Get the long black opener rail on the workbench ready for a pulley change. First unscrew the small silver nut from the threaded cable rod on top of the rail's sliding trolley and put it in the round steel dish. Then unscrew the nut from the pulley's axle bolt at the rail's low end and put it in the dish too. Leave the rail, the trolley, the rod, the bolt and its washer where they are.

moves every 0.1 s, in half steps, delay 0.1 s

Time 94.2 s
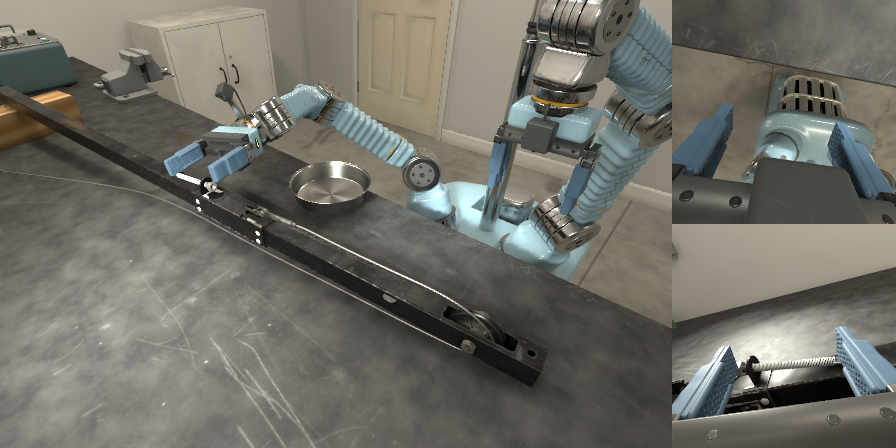C537 R432571384451501413414513549094e484589509 L562576364500600500429500570094e621558399

R490508496499516493500e492510483
R490506498499514493500e495506486
R492504500497506489500e494506494
R496500504497492491500
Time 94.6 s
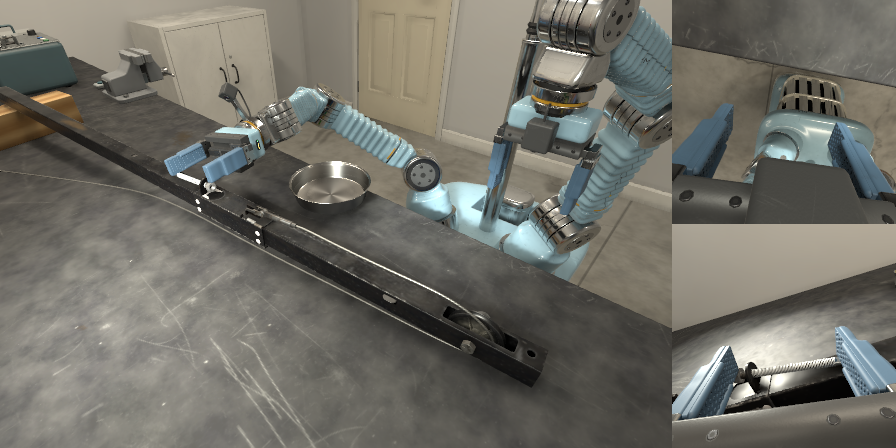C537 R431570383444501417418516555094e483590507 L562576364500600500429500570094e621558399

R498498507503480500500
R506496509507476507500
R511496506506480506500
R513494504501486504500
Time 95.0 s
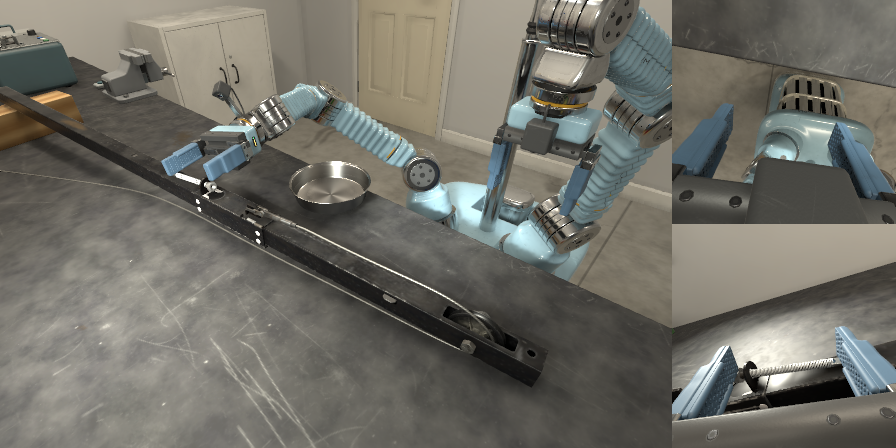C537 R432570384454502411412514546094e486586510 L562576364500600500429500570094e621558399

hold
hold
hold
R499500499495502489500
